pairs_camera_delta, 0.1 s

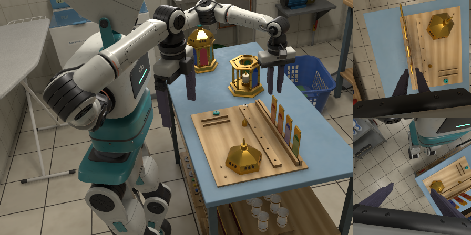R 9 -24 1034, 10 81 58, 49 -55 67, 128. L 381 -107 1448, 10 81 58, -98 18 -7, 24. Base. Camera 982, -10 -81 -58

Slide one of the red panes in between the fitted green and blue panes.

R: position x=+0 y=-1 z=+0 | L: position x=+1 y=+4 z=+3 rotation rx=-0.3 ry=-0.3 rz=-0.4
